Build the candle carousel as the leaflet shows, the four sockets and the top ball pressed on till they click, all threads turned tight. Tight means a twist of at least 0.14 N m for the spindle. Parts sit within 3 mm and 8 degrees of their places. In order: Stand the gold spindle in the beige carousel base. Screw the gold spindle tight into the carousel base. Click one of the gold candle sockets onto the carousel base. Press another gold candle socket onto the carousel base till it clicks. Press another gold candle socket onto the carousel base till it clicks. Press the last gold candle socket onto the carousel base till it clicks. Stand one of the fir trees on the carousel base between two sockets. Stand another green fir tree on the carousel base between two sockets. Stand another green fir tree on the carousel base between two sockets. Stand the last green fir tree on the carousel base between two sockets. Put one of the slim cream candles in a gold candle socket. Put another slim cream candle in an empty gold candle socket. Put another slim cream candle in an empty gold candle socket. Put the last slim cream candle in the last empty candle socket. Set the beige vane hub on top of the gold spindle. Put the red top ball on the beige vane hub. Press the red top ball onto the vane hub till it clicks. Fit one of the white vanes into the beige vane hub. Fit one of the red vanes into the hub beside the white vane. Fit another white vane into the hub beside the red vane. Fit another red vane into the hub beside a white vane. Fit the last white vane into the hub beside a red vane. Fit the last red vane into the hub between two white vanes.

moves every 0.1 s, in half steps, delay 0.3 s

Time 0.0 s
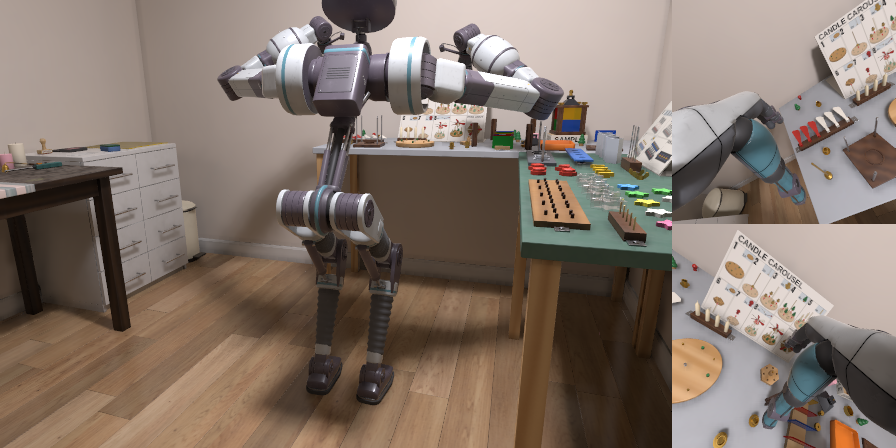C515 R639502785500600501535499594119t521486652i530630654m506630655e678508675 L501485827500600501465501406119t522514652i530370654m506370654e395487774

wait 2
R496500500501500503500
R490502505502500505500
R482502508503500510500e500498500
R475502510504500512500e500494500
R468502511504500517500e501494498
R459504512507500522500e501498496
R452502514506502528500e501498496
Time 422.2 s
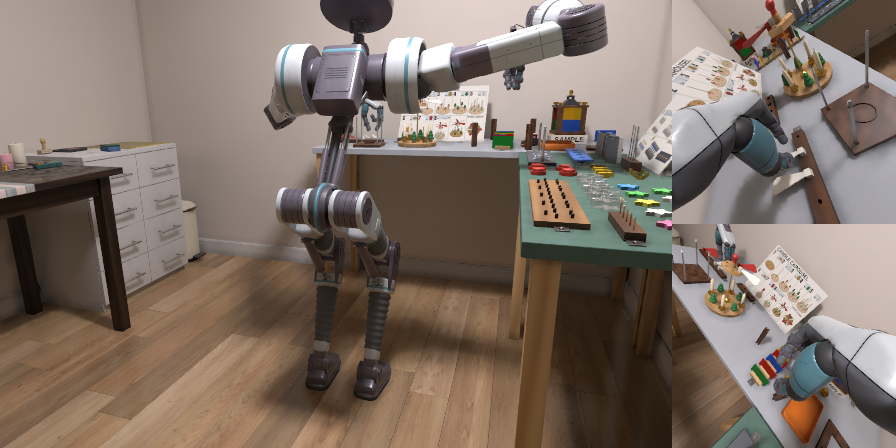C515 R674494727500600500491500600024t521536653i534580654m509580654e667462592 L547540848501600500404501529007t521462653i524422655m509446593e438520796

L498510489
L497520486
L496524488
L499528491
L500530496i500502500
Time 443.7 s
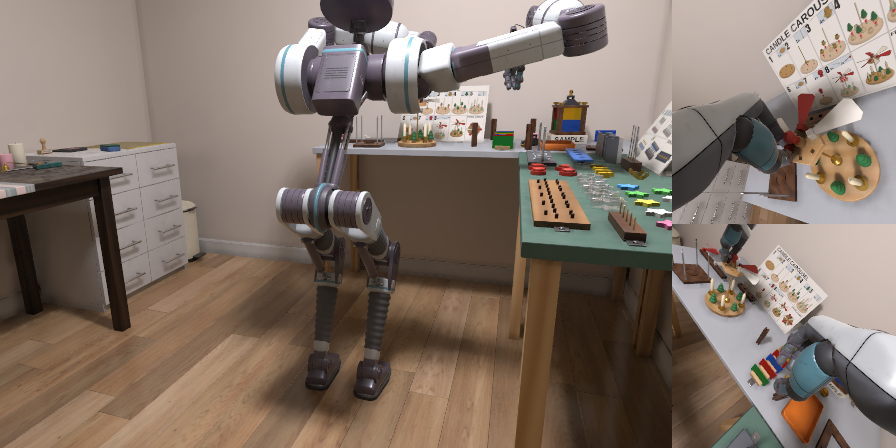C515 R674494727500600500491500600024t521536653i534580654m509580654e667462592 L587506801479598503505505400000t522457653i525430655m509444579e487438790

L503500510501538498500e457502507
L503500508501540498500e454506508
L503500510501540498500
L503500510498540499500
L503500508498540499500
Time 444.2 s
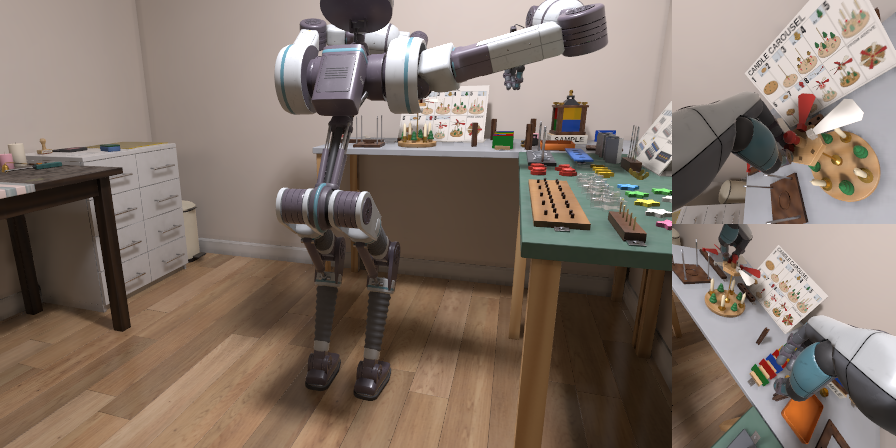C515 R674494727500600500491500600024t521536653i534580654m509580654e667462592 L587505803481598510475504403000t522457653i525430655m509444579e479439792

L505500508499538497500e459514508
L505500508501536498500
L504500506501532498500
L503502503498528499500
L503500503498524499500
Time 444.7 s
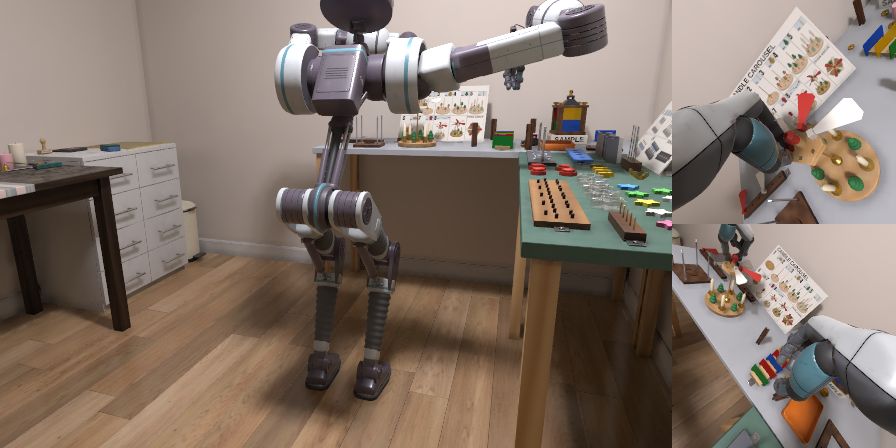C515 R674494728500600500491500600024t521536653i534580654m509580654e667462592 L588505806485598516443504418000t522457653i525430655m509444579e468442794

L502500505499520497500
L503500503501514498500
Lt501493498i501509497
L500500500500502500500t500498499i500503499
Lt500501500i500499500
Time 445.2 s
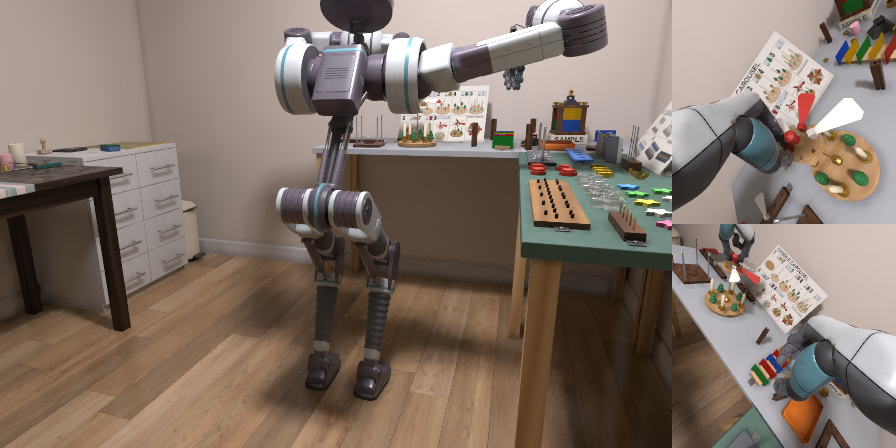C515 R674494727500600500491500600024t521536653i534580654m509580654e667462592 L589505807489598518426505433000t522457653i525430655m509444579e462446796

hold
Li500499500
Lt500501500i500499500
Lt501503500i500497500
Lt501504500i500497500
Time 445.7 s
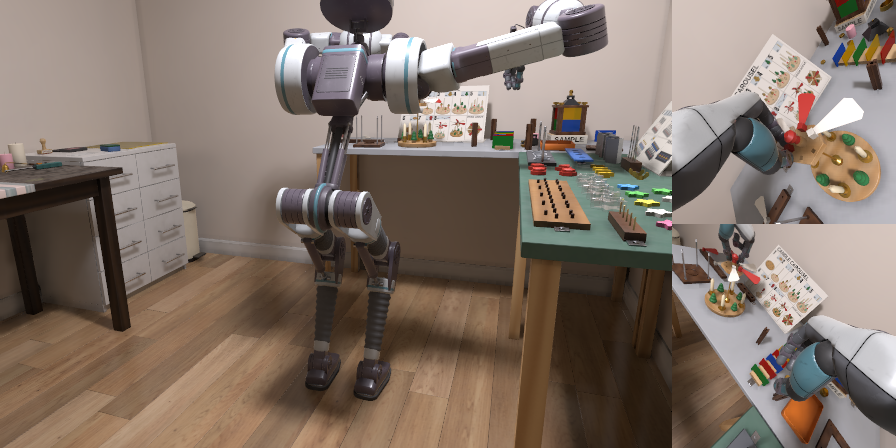C515 R674494727500600500491500600024t521536653i534580654m509580654e667462592 L590505807490598519425505434002t522459653i524428655m509444579e461447796

hold
L500494500t500501500
L499486502t500501500
L499476504t499501500i499497500m500502504
L496470505m500501504e494484493
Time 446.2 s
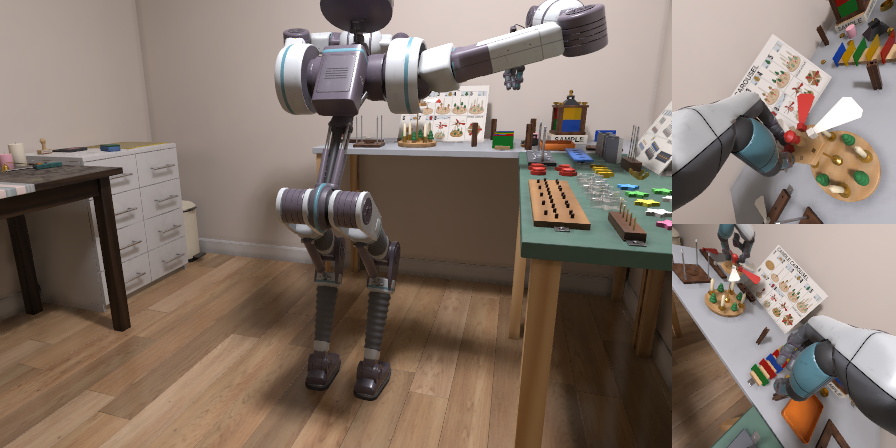C515 R674494727500600500491500600024t521536653i534580654m509580654e667462592 L590505807490598519425505434007t523462653i524425655m509444579e461447796

L493464508500502500500t499500500m500501509e490480492
L489460511m500500505
L483462517498506499500
L473470526497510501500m500500503
L455478539496516500500
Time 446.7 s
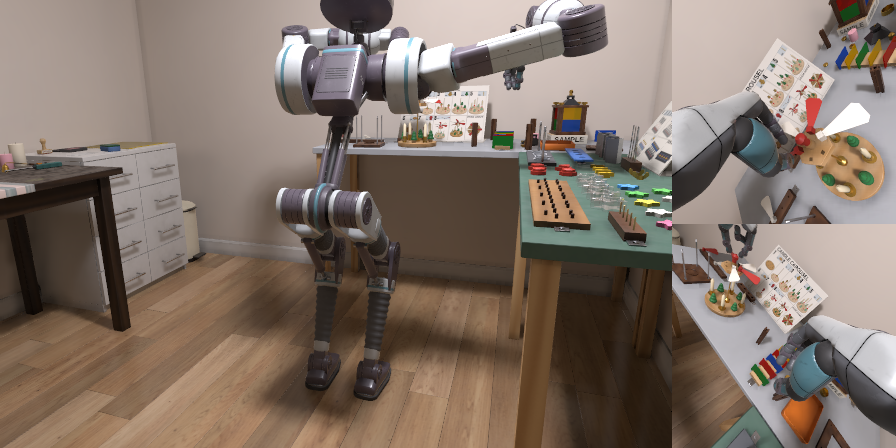C515 R674494727500600500491500600024t521536653i534580654m509580654e667462592 L588498808490598519425505435009t522463653i523422655m509446586e459444795

L443484549494522500500e427524500
L430492561492528499500m499500503e411534498
L423502567492532499500e409544497
L421516566492532499500
L427528562492534499500m500500501
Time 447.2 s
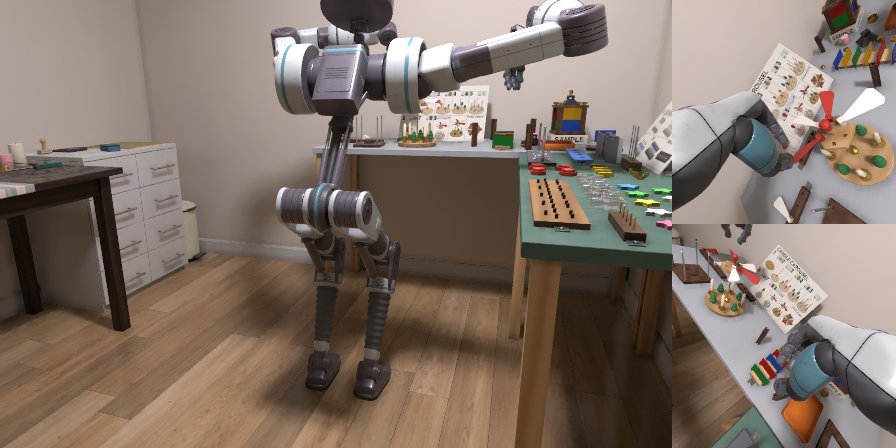C515 R674494727500600500491500600024t521536653i534580654m509580654e667462592 L579492817492598517416502445008t522463653i523422655m509446590e448446795

L434546556492534499500
L440560552492534499500e449566500
L445574548492534499500e461564500
L449582545492534499500e473566503
L451590543491534501500e481568504
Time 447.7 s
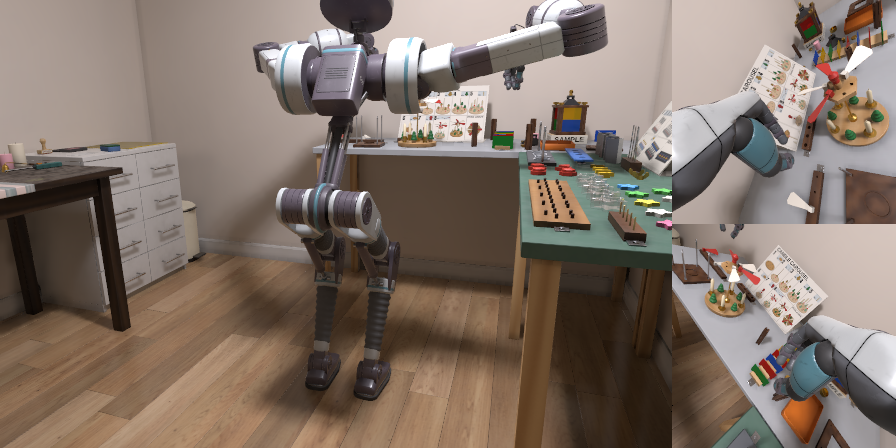C515 R674494727500600500491500600024t521536653i534580654m509580654e667462592 L560499832497599512404500472008t522463653i523422655m508446592e429460795

L452588542492534499500e490566505
L452590542492534499500e496564505
L453590540494534500500e502560505
L460578536494530500500e509548505
L467566530493526502500
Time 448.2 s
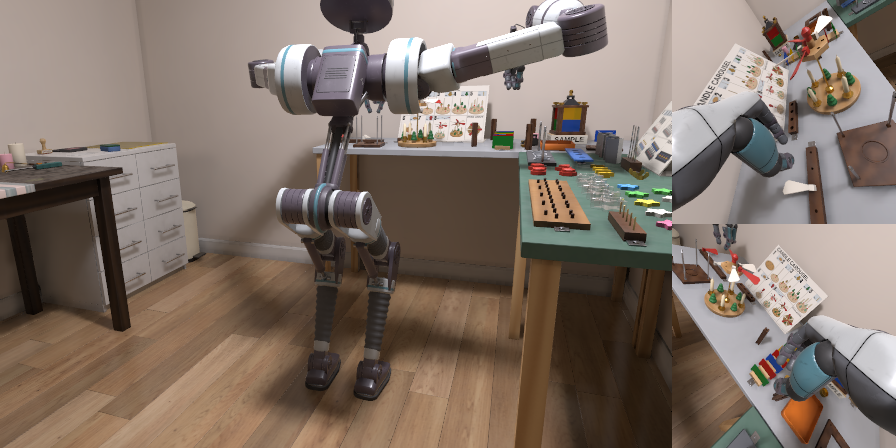C515 R674494727500600500491500600024t521536653i534580654m509580654e667462592 L547520844500600506400500503008t522463653i523422655m508446593e422477795

L474552522495520502500
L481538516497514501500
L488520510500508500500
hold
hold
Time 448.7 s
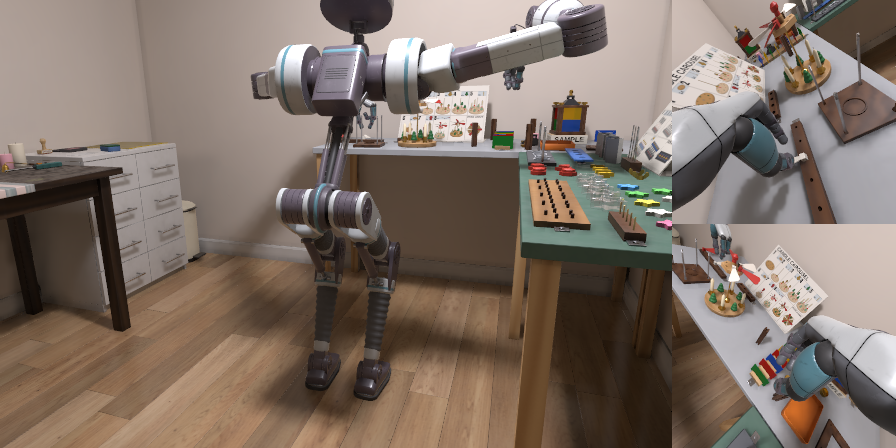C515 R674494728500600500491500600024t521536653i534580654m509580654e667463592 L538538851501600500403501526008t522463653i523422655m508446593e423490796

hold
L500504494
L498510489
L497520486
L497524486
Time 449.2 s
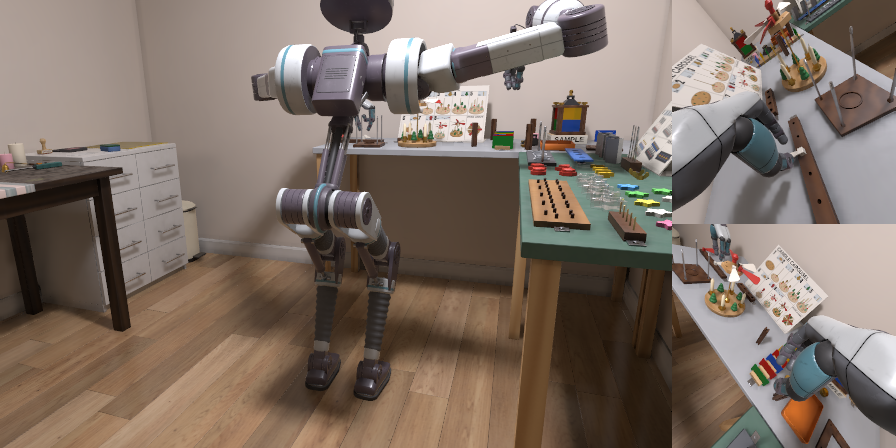C515 R674494727500600500491500600024t521536653i534580654m509580654e667463592 L537539852501600500404501528008t522463653i523422655m508446593e424491797

L499530491
L500530496t500499500i501503500e498506499
L501526498t500496500i501506500
L500516500i501506500
L500510500t499496501i500506500
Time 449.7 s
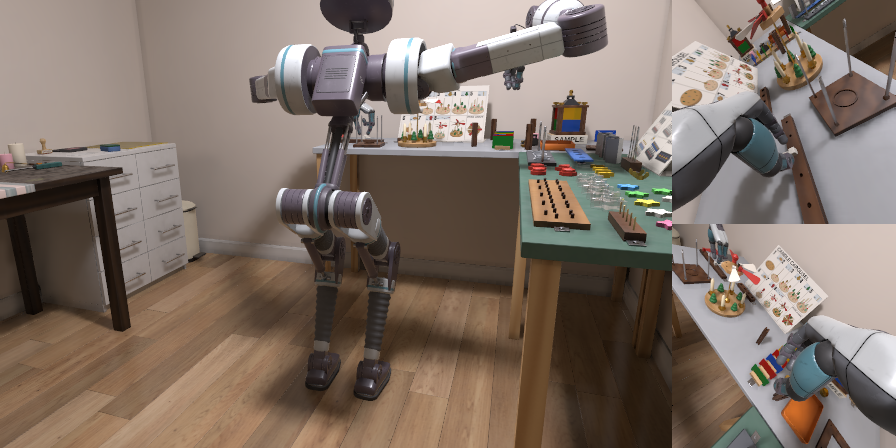C515 R674494727500600500491500600024t521536653i534580654m509580654e667463592 L537545849501600500404501528008t522463653i523422655m508446593e422494796

Lt499496500i500506500
Lt500495500i500503500
Lt501497499i501505498
Lt501493498i501508497m500500497
L500498500t501490496i502512495m500501496
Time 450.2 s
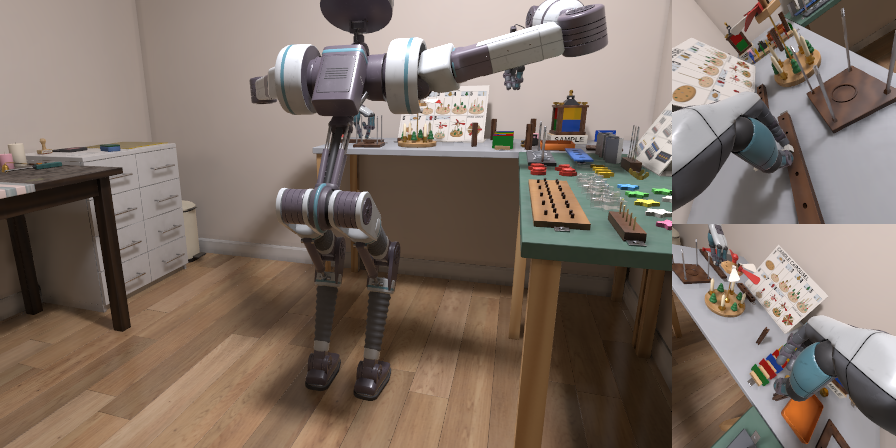C515 R674494727500600500491500600024t521536653i534580654m509580654e667462592 L537548849501600500404501528000t521458654i524429656m508446593e422495796

L500494500i502511496
L500488500t501489497i502512497m500500496
L500482500m500500496
L500476500i502512496m500500496
L500474500m500500496
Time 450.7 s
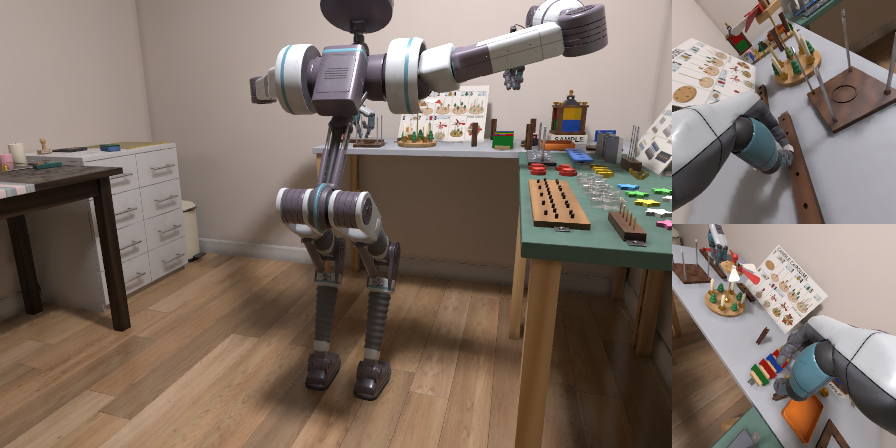C515 R674494727500600500491500600024t521536653i534580654m509580654e667462592 L537548849501600500404501528000t521457653i524430655m508447589e422494796

L500474500
L500480500m501500496
L500486500
L500494500t502489497m500499497
hold
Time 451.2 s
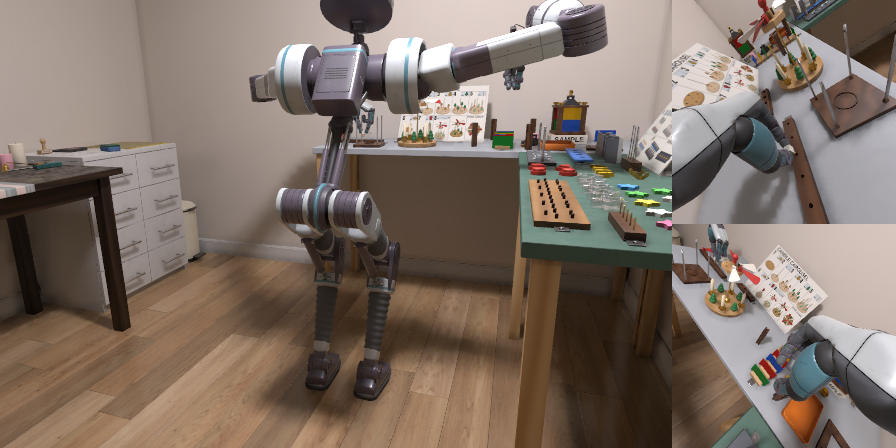C515 R674494727500600500491500600024t521536653i534580654m509580654e667462592 L537541849501600501404501528000t521458653i525431655m508446583e422493796

hold
L503484497500494500500e494484498
L505466493500486500500
L509444488500480500500
L512434485500474500500
L516416485502468501500e482450491
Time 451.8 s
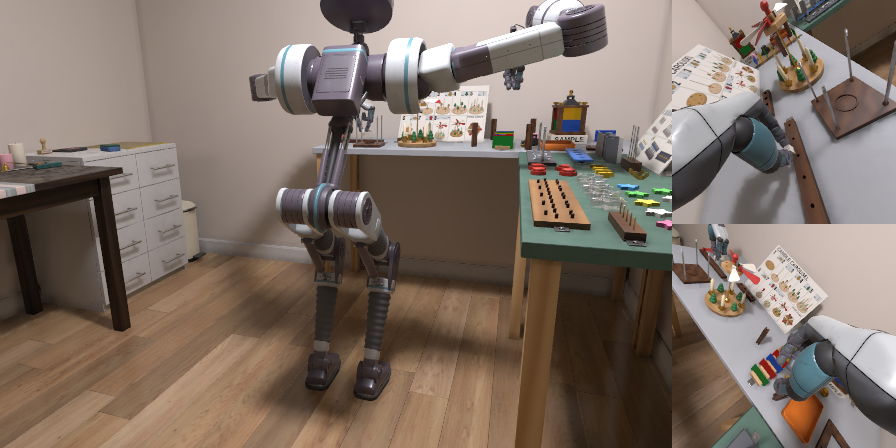C515 R674494728500600500491500600024t521536653i534580654m509580654e667462592 L537540849501600500404501527000t521458653i525431655m509445579e421491796

L517406483503464499500e479438488
L519398479503462499500
L517398477503460499500
L519398479503460499500
L519398479503460499500e500436489
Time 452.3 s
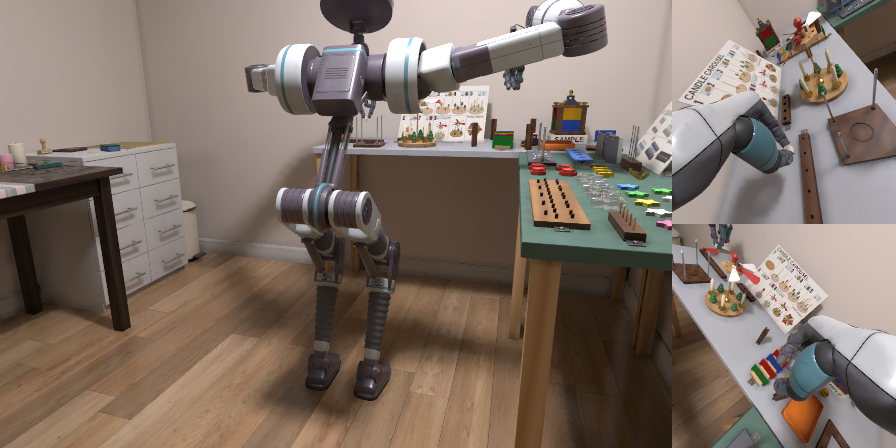C515 R674494728500600500491500600024t521536653i534580654m509580654e667462592 L540521846500600501400500502000t521458653i525431655m509445579e417480794

L520398480500460500500e510430491
L521396478500460500500e511424487
L520396480503460499500
L519398479504460500500
L521400478502460501500
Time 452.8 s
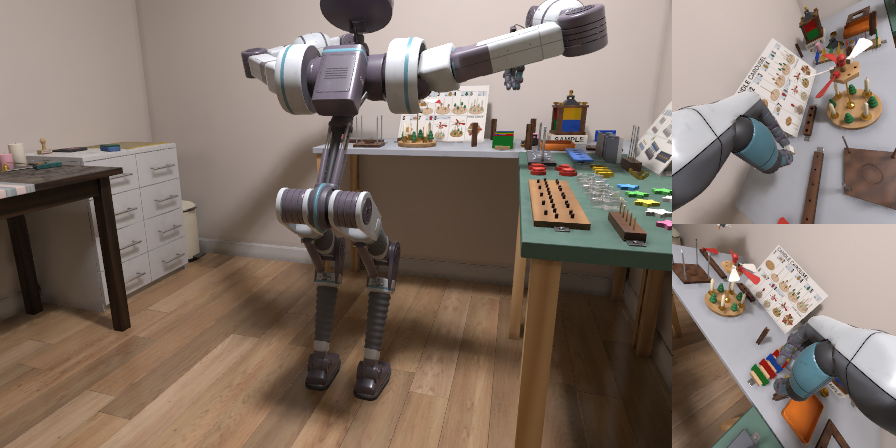C515 R674494728500600500491500600024t521536653i534580654m509580654e667462592 L545495840500600503406501467000t521458653i525431655m509445579e417464791

L525408475502460501500t503488497i501511497m500499499
L532420467502460501500e548460503
L540434457504460501500e560478512
L550456448502460501500e568478513
L559472441502460501500e577476512
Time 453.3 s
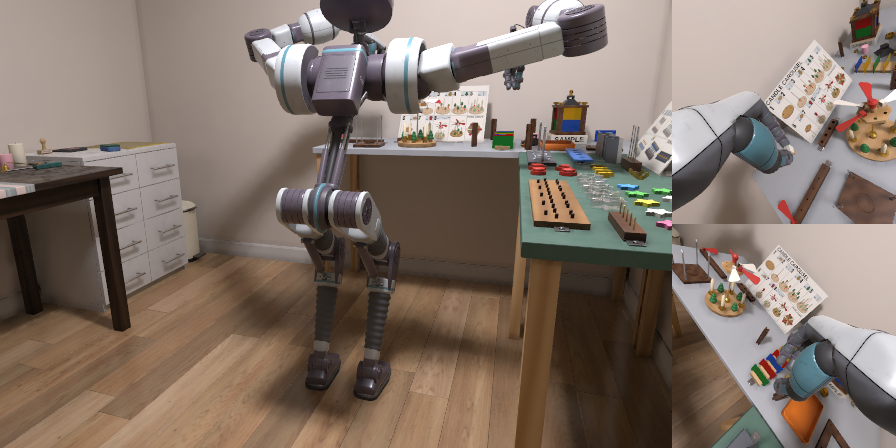C515 R674494727500600500491500600024t521536653i534580654m509580654e667462592 L550469834500600504423502436000t521457653i524430655m509445579e423447788

L567486431502462501500e588472510
L574496423504462501500e595460502
L575502422503460503500e597448492
L572506425501460503500e603450488
L564520434502460501500e597460486
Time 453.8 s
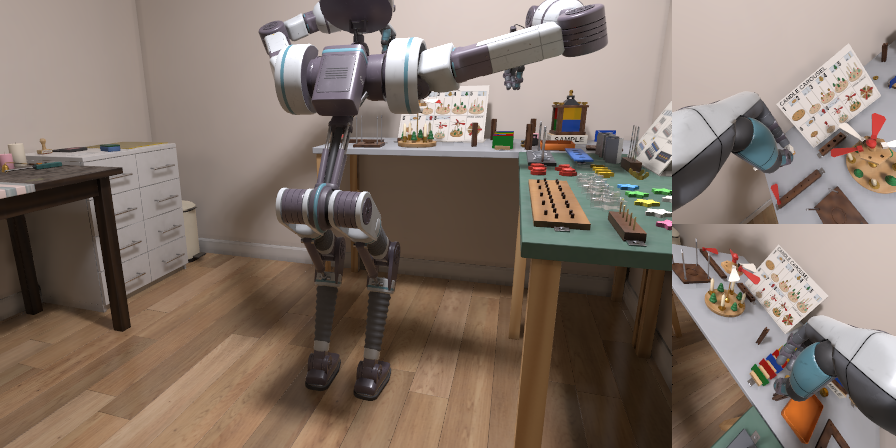C515 R674494727500600500491500600024t521536653i534580654m509580654e667462592 L563458821499600505450504413000t522457653i524430656m509444578e440441791

L552534447502460501500
L538552463502460501500e575478488
L527566474502460501500e564482488
L514584486502462501500e555500497
L507594494500464500500e547520507
